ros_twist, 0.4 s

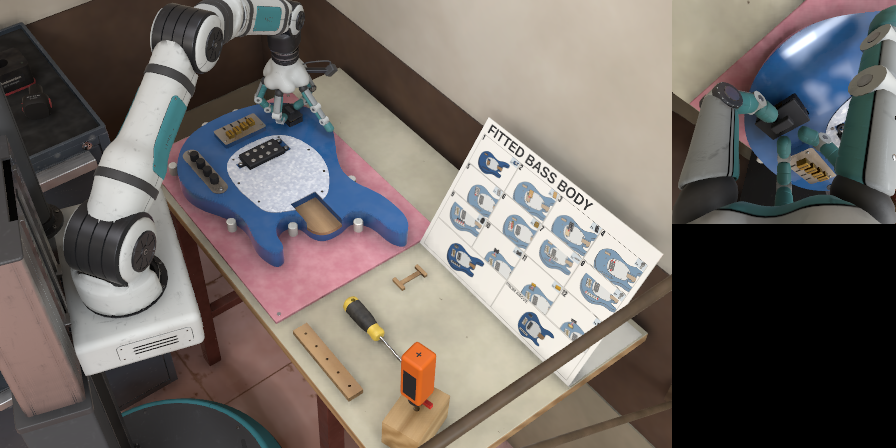R 489 502 58, -3 -2 -100, -95 -30 4, 33, tips 0 -25 131, 111 -36 131, 15 21 133, -14 19 133, -111 -36 131. Base. Camera 119 -972 1354, 21 64 -74, 94 -33 -2

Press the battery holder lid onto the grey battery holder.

twist: {linear: {x: 0.001, y: 0.000, z: 0.000}, angular: {x: 0.00, y: 0.00, z: 0.00}}
gripper: {position: 0.005}
thumb: {thumb_x: 0.000, thumb_y: 0.036, thumb_z: -0.025}
index: {index_x: -0.018, index_y: 0.006, index_z: 0.017}
middle: {middle_x: -0.021, middle_y: -0.030, middle_z: -0.022}
ring: {ring_x: 0.023, ring_y: -0.030, ring_z: -0.022}
little: {little_x: 0.020, little_y: 0.006, little_z: 0.017}
cmd_vel: {linear: {x: 0.000, y: 0.000}, angular: {z: 0.000}}
